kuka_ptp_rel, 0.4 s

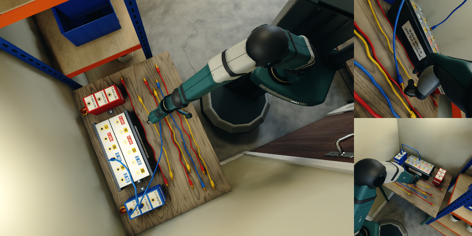R joints 48 37 111 -6 -23, 442 -419 48, -13 -20 -97, 87 -50 -2, 11, tips 17 29 106, 18 65 107, 6 43 74. Torso joints 657. Base. Camera 522 -269 1032, -11 -6 -99, -42 91 -1

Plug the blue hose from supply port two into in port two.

PTP_REL {A1 -0.21, A2 4.32, A3 -1.10, A4 -2.13, A5 -1.07}
GRIP(10.9)
